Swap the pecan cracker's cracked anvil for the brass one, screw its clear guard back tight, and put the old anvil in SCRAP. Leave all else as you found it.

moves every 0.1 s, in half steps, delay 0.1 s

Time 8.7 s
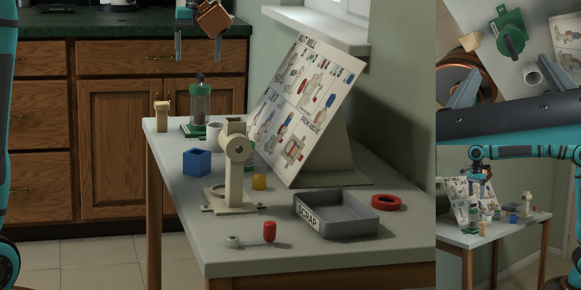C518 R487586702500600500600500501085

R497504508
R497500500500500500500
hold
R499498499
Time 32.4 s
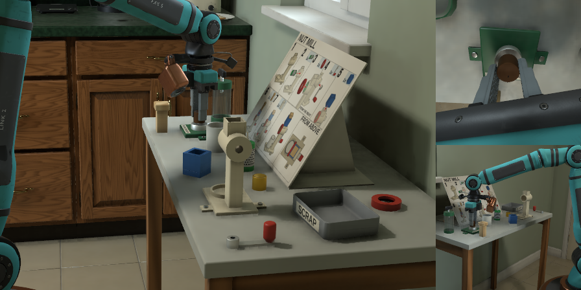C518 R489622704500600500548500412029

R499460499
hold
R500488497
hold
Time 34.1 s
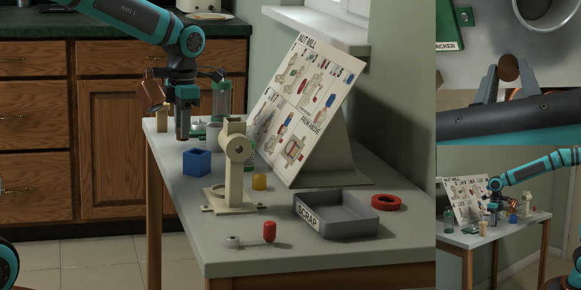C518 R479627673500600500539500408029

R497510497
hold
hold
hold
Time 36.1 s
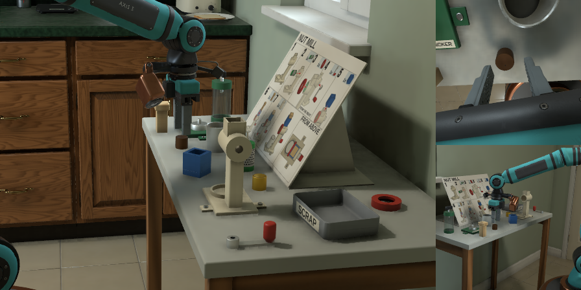C518 R480620670500600500536500407046

R579432373500542500500
R586448363500546500503
R589462357500548500500
R592470354499548499500
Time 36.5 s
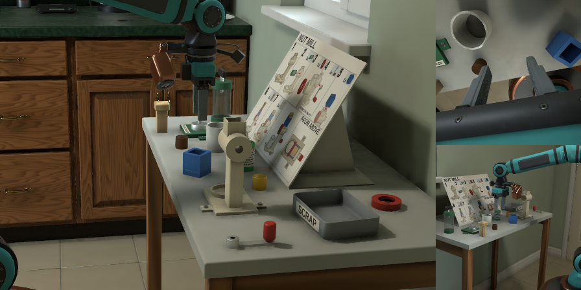C518 R494607649499600501513501401052

R592482354499548499500
R593492353499546499504
R592512354499546499500
R588532359497544500500
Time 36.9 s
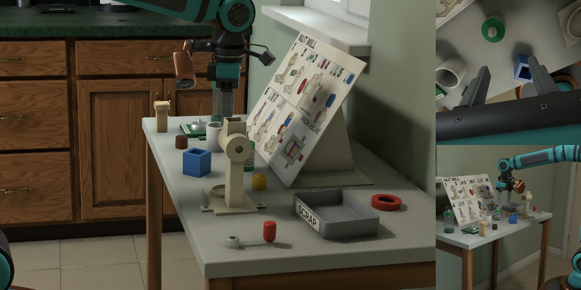C518 R509604627500600501486501401056

R575562380497538500500
R558586405497530500500
R537592441
R517582469499510499500
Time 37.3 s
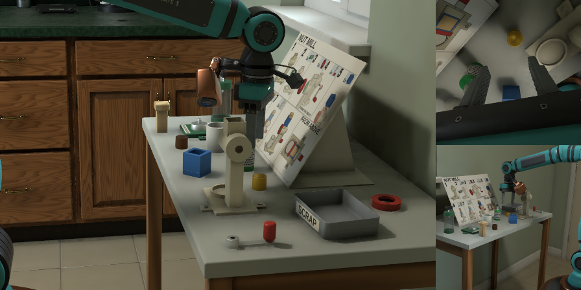C518 R521614608499600501466501406056

R506554489
hold
R499508499499500499500
hold
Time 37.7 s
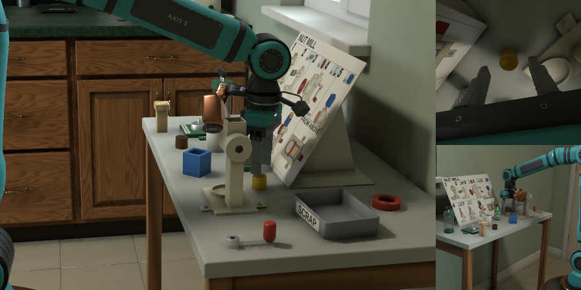C518 R523623606500600501464500407056

hold
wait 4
R499498501
hold
hold
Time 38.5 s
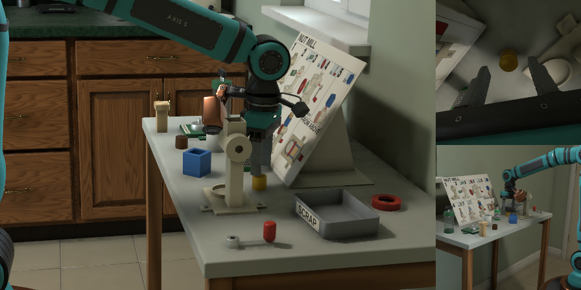C518 R523623606500600500464500407056

R497516500500500500492
R496534501
R494546503
R496544501
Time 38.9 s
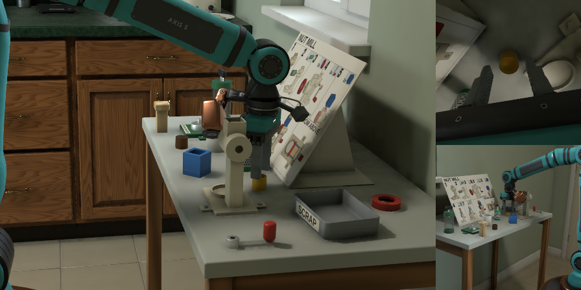C518 R522627606500600500464500407048

R496528501
R497514500500500500473
hold
R499498499
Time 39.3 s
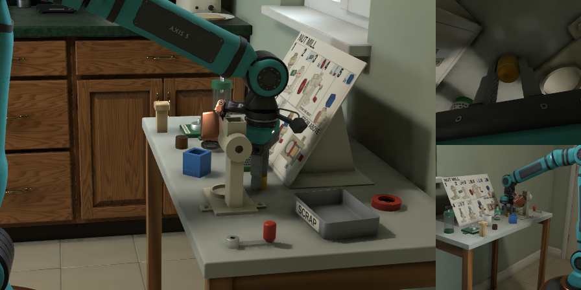C518 R522631606500600500464500407029

hold
hold
R499498499500500500490
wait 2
R499482499
R499464499
R499444499
R497436500
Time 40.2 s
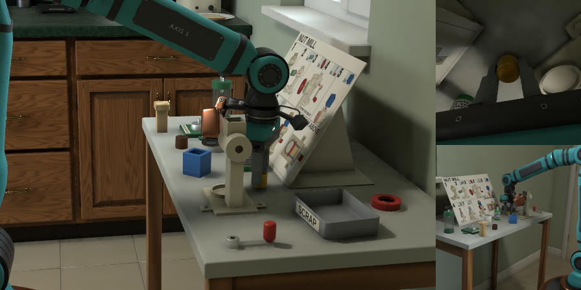C518 R522629606500600500464500407029

R497450500
hold
hold
hold
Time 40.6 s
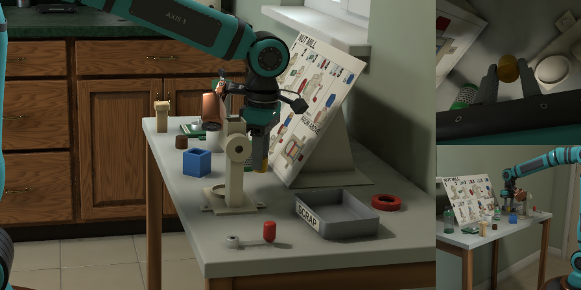C518 R522622606500600500464500407029

hold
R497474503
R494448508500496500500
R487418533501490499500
R477402562501480499500
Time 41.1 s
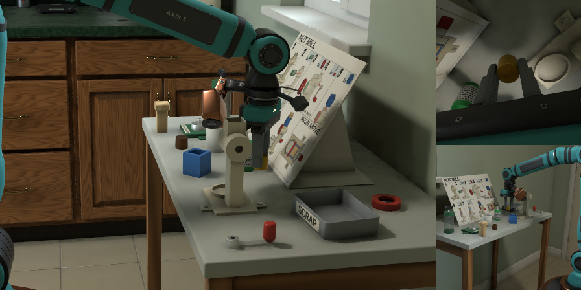C518 R522619607500600500464500407029

R465410600500470500500
R456426629500462500500
R451456649500458500500
R448476657500456500500
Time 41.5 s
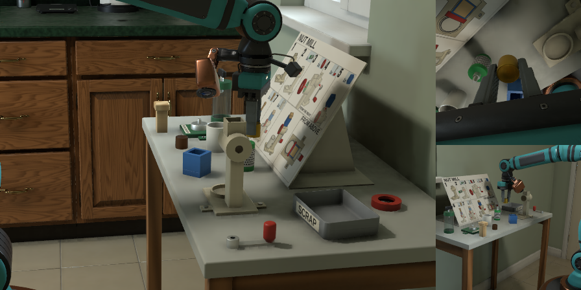C518 R517604623500600500480500402029

R444494661501454501500
R444506661501454501500
R444516661503454500500
R445522660503456500500
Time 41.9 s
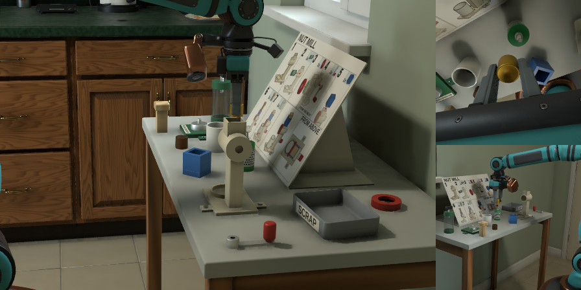C518 R509603645500600499502499400029

R445526660503456500500
R446528661501458501500
R446528661501458501500
R445530660501460501500
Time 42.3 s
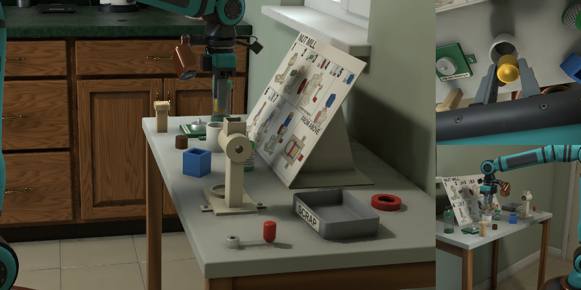C518 R500607671500600499527499404029

R446538650503462500500
R452544636503466500500
R463550602503474500500
R476552566
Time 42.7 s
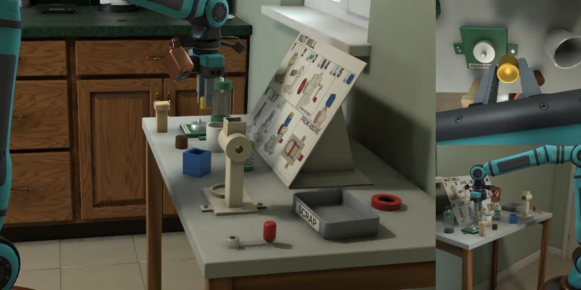C518 R491614698500600500548500412029

R487538533501492501500
hold
hold
hold
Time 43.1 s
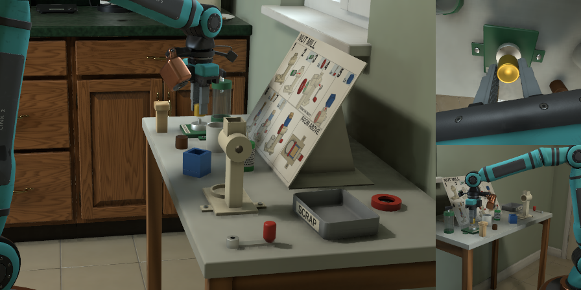C518 R489620704500600500553500415029

hold
R499500499
R497502497
R497506497
R497508497
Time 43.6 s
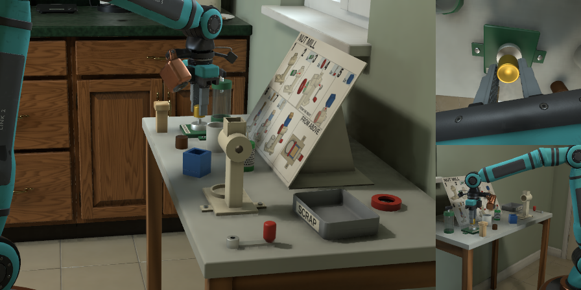C518 R489621704499600500553500415029

R497510497
R499510499
R499510499
R499510499
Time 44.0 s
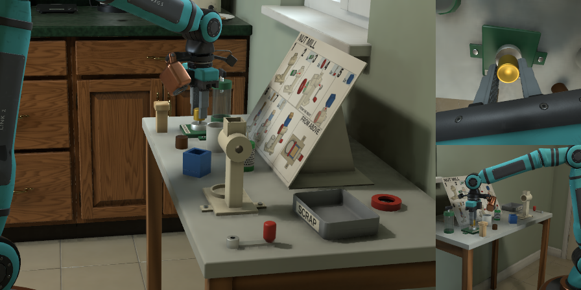C518 R489623704500600500553500415029

R499512499
R497510497
R497508497
hold
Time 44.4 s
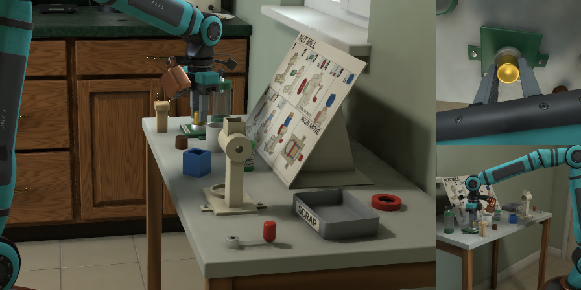C518 R489625704499600500553500415029

hold
R499500499499500499517
R497498500
hold
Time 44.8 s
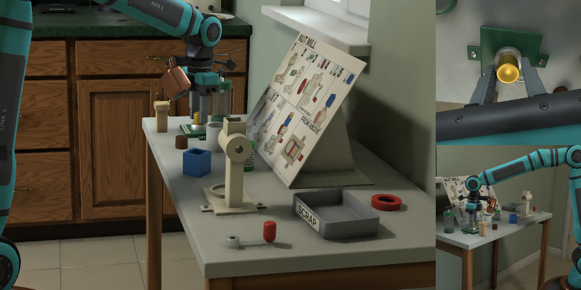C518 R489625704500600500553500415046

hold
R499496499
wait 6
R497496497
hold
hold
R499476499
